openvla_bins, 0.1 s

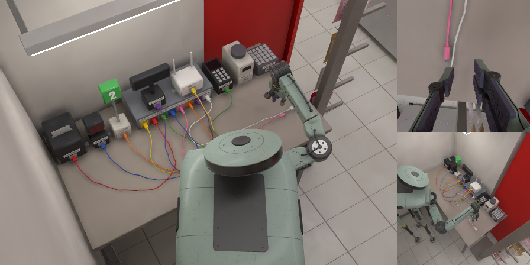R 374 -150 2087, 16 43 89, -62 -66 43, 31. Base. Camera 1771, -1 -54 -84

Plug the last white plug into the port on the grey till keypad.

140 130 133 129 134 137 66 128 128 128
